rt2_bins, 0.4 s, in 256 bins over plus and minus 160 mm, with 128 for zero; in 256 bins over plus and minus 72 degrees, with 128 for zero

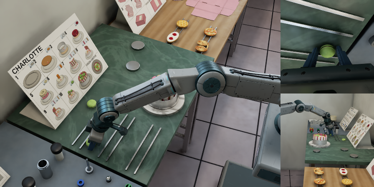R 770 330 17, 34 9 -94, -27 96 0, 48. Base. Camera 312 899 1065, 27 -62 -74, -92 -40 -1

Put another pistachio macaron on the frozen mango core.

0 128 128 128 128 128 128 167 128 128 128
